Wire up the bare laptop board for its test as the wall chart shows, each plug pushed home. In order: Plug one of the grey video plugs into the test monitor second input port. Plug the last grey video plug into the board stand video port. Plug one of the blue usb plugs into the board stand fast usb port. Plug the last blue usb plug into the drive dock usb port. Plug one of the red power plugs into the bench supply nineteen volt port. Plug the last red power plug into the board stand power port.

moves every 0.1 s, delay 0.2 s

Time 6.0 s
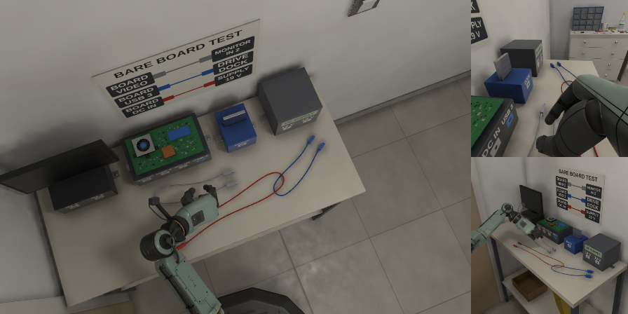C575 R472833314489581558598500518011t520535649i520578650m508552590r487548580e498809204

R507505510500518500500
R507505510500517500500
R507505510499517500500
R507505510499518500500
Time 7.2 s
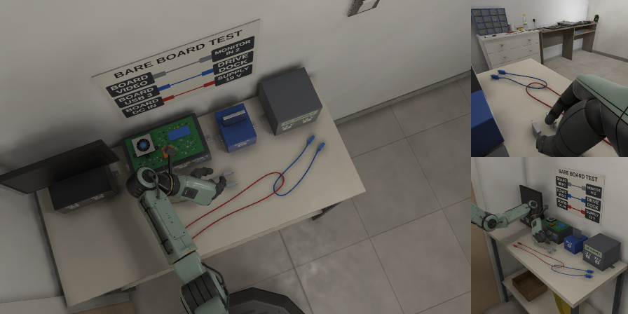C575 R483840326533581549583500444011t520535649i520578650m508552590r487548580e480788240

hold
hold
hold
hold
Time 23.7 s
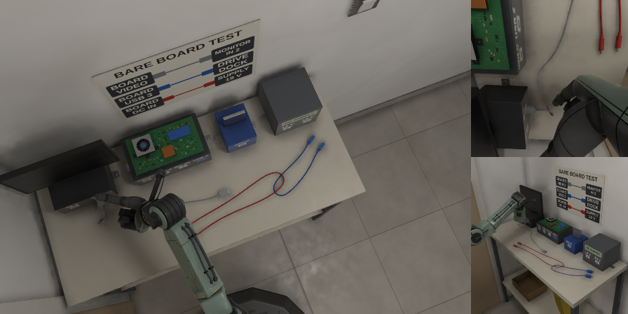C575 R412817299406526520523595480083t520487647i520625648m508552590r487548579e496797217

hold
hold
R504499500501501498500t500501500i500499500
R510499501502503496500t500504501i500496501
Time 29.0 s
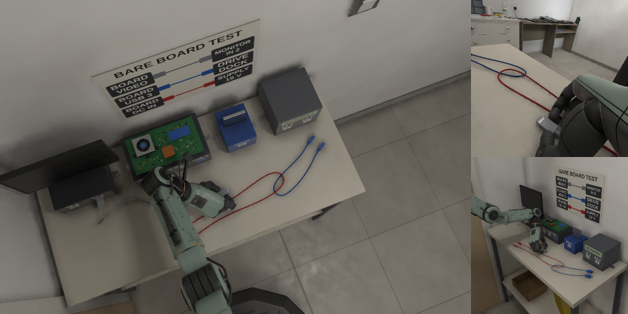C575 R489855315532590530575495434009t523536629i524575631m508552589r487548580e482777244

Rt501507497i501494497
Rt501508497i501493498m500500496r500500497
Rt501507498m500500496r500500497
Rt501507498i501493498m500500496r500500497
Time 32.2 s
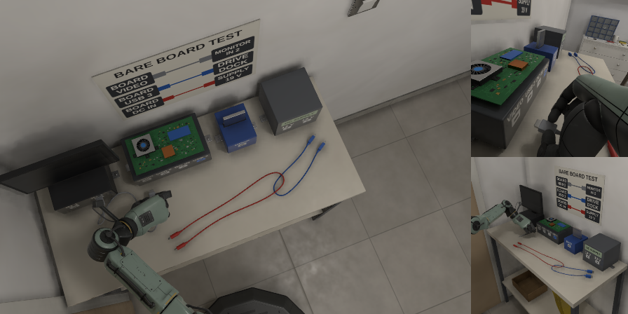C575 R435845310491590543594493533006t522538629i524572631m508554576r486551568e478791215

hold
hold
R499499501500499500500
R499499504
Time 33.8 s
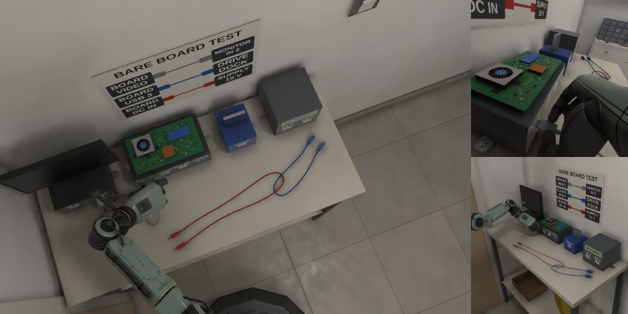C575 R432844319488590542591493541006t522538629i524572631m508554576r486551568e475788220

R498500502
hold
Rt503516493i502486492
Rt504523488i503479487
Rt504524487i503478486
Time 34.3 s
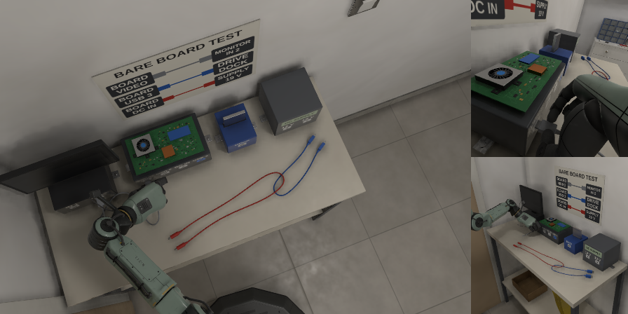C575 R432844319488590542591493541006t523538629i526571631m508554576r486552568e475788220

Rt504525486i503477485
hold
hold
hold
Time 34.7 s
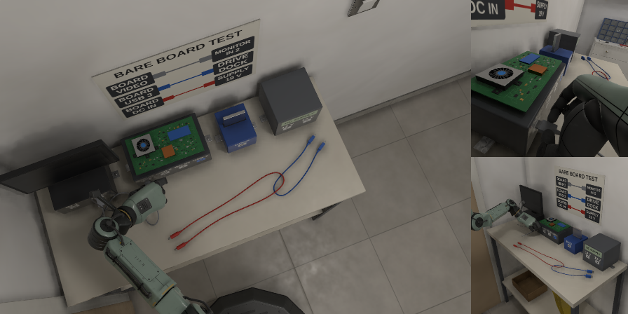C575 R432844319488590542591493541006t522538629i525571631m508554576r486552568e475788220

R498501503
R497501504500502500500
R496500506500504500500
R494499508500505500500
R493499510500505500500
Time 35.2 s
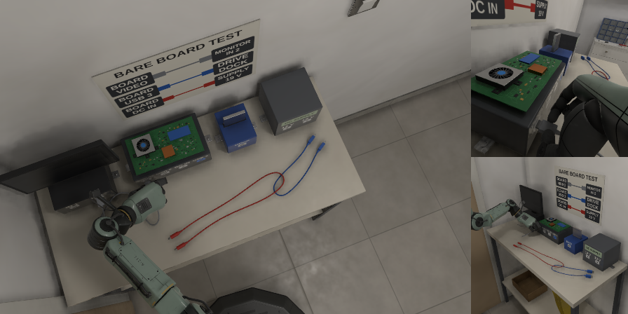C575 R432844319489590542592493540006t522538629i524571631m508554576r486552568e474787221

R493499510500505500500
R494499509500503500500t504525486
R494497508501502500500
R494498508
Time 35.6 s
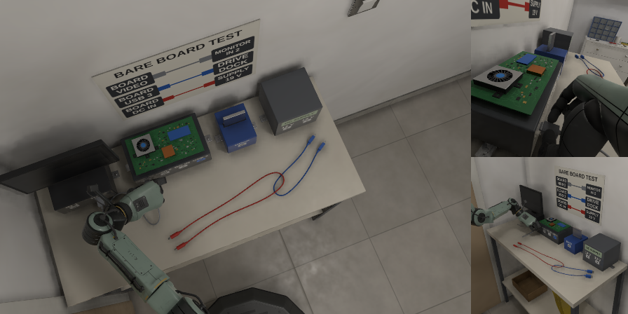C575 R431844320492590543594493532005t521539629i524572631m508554576r486552568e470783225

hold
R496500505500499501500
hold
hold
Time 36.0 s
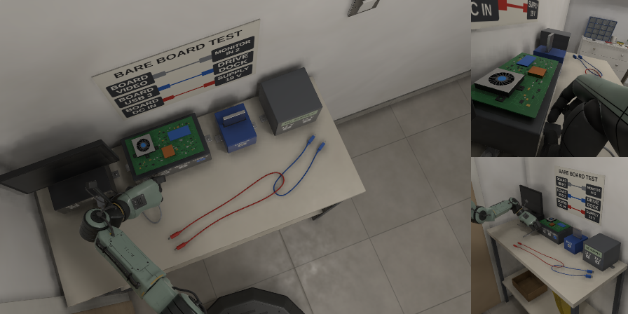C575 R431844322494590544595492530005t518540628i524572632m508554576r486552568e468781226

R498500502t506518491i504480488
R500499500t502506498i501493497
R501499499t500499500i501500500
Ri500501500
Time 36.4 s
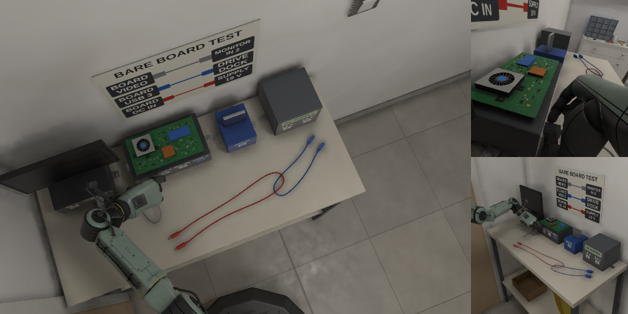C575 R431844322493590544595493531005t518539628i524572632m508554576r486552568e469782226

Rt500499500i500502500
Rt500498500
R500500500t501496500i499505499m500499505r500498504
Rt502493501i499507499m500498508r500499506
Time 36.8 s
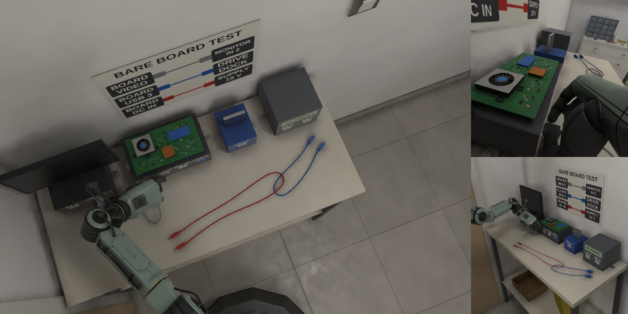C575 R431843322492590544595493531006t519538628i524573632m508554576r486552568e469783225

Rt503496500i499505499m500498509r500499506
Rm500500507r500499506
Rm500501505r500499505
Rr500499504
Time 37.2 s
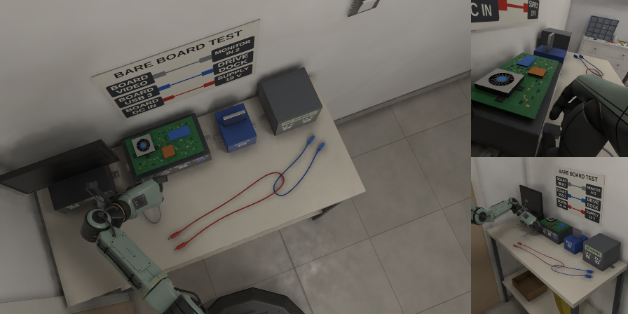C575 R431843322492590544595493531013t520533629i523579631m508552582r486550572e469783225

Rm500500502r500499503
R500501499
R501502497
R502503495
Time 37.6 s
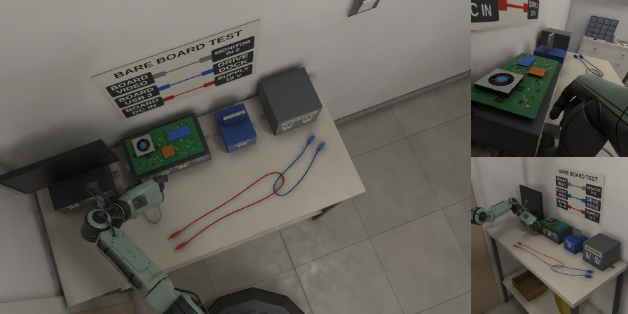C575 R431843322492590544595493531014t522533628i523580631m508552589r487549578e469783225

R502503495
R501503496
R501502497
hold
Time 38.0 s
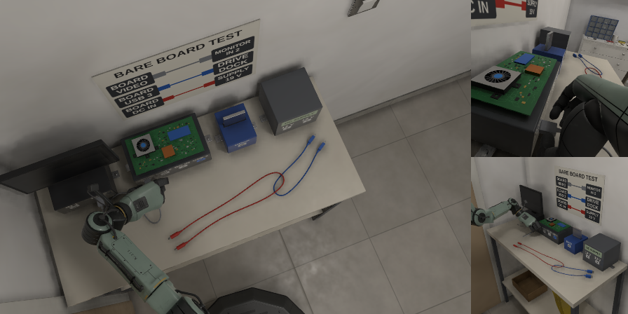C575 R432845320492590544595493531014t522533628i523580631m508552589r487548580e470784224

hold
Ri500499499
Rt501503500i501496499
Rt501505500i501495500
Ri500495500
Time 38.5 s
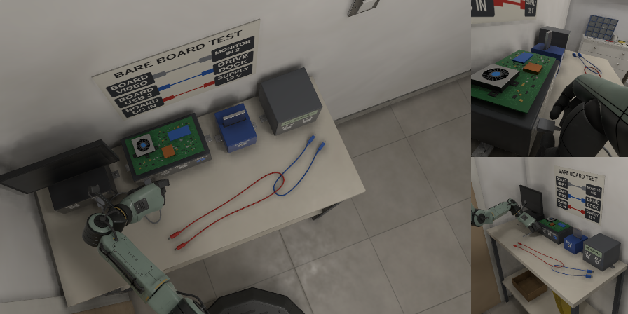C575 R432845319492590544595493531014t522533628i523579630m508552589r487548580e471784223

Ri500496500
Ri499500500
Rt500497500i500499500
Rt501507497i502491496m500500498r500500498
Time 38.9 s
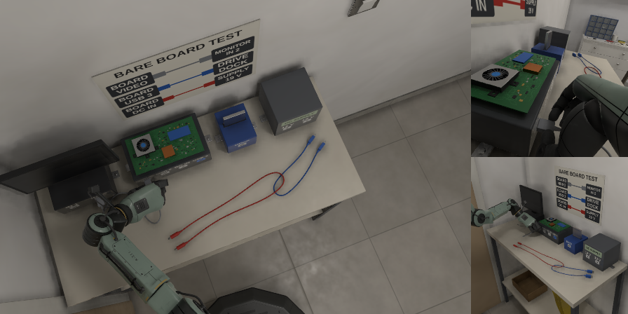C575 R432845319492590544595493531007t523537629i524574631m508552589r487548580e471784223

Rt502516492i504482490m500499496r500500496
Rt502522489i504479487
Rm500500496r500500496
Rt502522489i502478487m500500496r500500497
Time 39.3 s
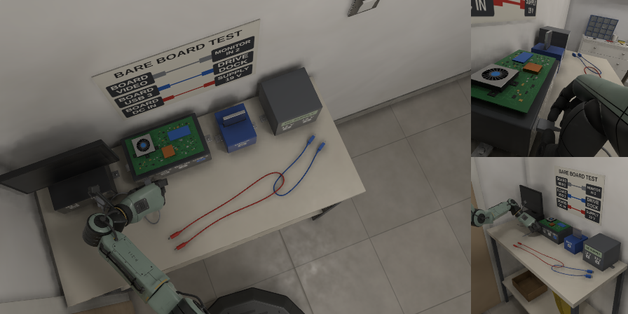C575 R432845319493590544595493531005t523538628i526572630m508552587r487548577e471784223

Rt502522488m500500496r500500497
Ri503477486m500500496r500501497
Rm500500496r500501497
hold
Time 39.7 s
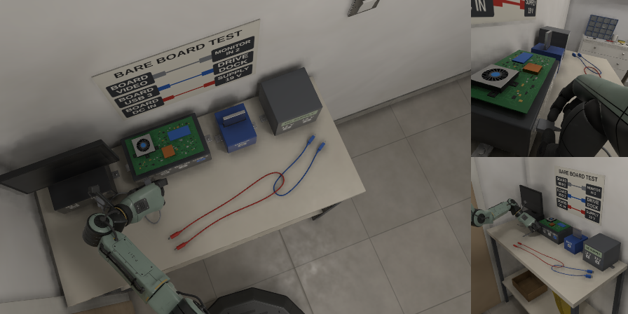C575 R432845319492590544595493531004t523539628i525572631m508551582r487548573e471784223

Rm500501497r500501497
hold
hold
R500500501m500502499r500502499
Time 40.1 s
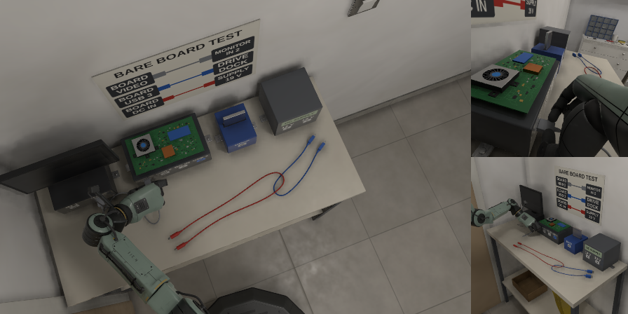C575 R432845319492590544595493531005t522539629i524572631m508552577r487550569e471784223

hold
R499499503
R497499504
R496498505
R495497506500500500500
R495498506
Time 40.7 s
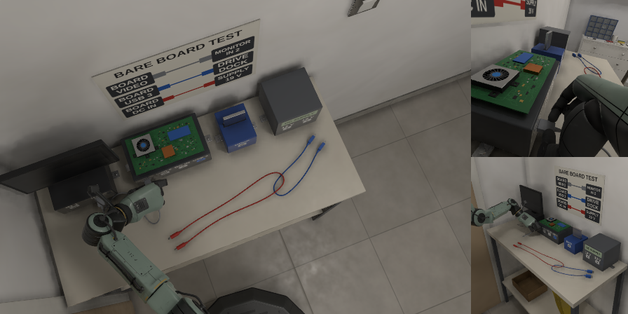C575 R432845319493590543595493531006t522539628i524573631m508554576r487552568e470784224

R494499506
hold
R497500506
R498499506
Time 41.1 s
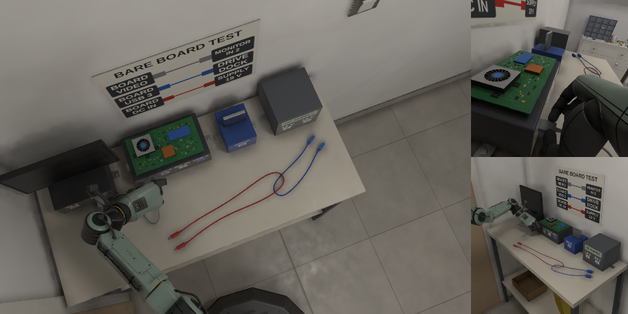C575 R432845320493590543595493530005t520539628i524573631m508554576r487552568e469783225

R497498506
Rt507522488
R497499506
hold
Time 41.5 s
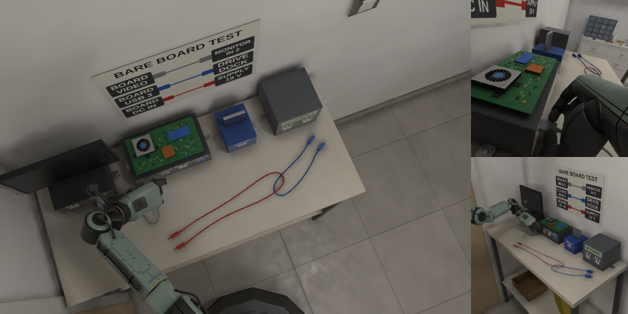C575 R431845320493590543595493530005t520539628i524573631m508554576r487552568e469783225

hold
R497499505t507520489i505478487
R498499504t507516492i504482490m500500499r500500499
R500499502t506512494i503486492
R501498502t505510495i500488493
R501498501t504508496i497490494
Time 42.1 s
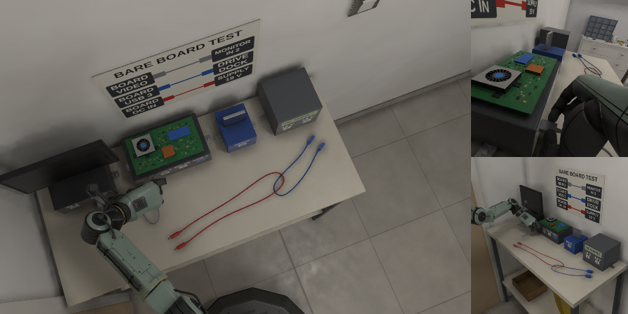C575 R431845320493590543595493530005t521539628i526572631m508554576r487552568e469783225

Ri500492495
Rt503508497i501493496
R501500499t503507497i501494497
hold
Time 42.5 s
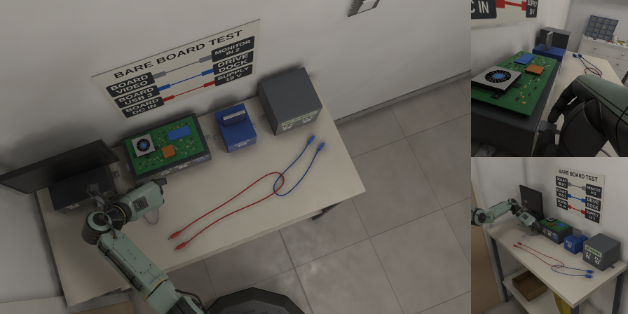C575 R432844320493590543595493531006t523537629i524571631m508554575r487552567e470784224

Ri501495497
Rt501506498i501495498m500500501
Rt501505498i501496498
Rt500502499i500499499m500499500
Rt500499500i500501500m500500499
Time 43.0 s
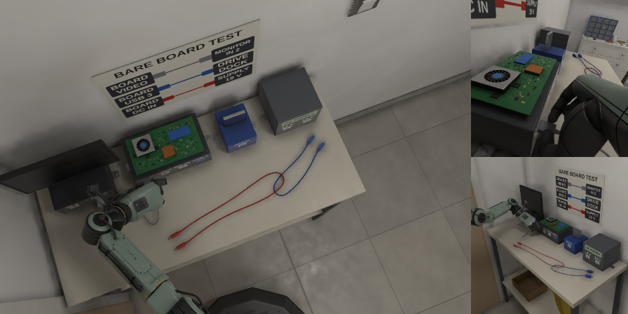C575 R432844320493590543595493531007t524537629i524571630m508554576r487552567e470784224

hold
Rt500499500i500501500
Rt500498500i499502500
Rt500496500i499504500
Rt500494500i499508500m500499504r500498504
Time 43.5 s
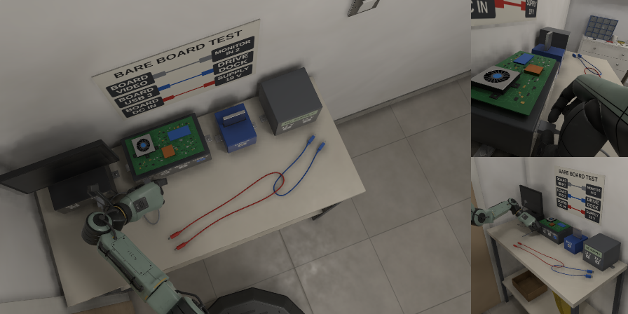C575 R432844320493590543595493531008t524536629i524572630m508554575r487552567e470784224

Rt499495500i499507500m500499507r500497507
Rt499499500m500499507r500497509
Rt499501500i500502500m500500507r500499507
Rt499501500m500500507r500500505
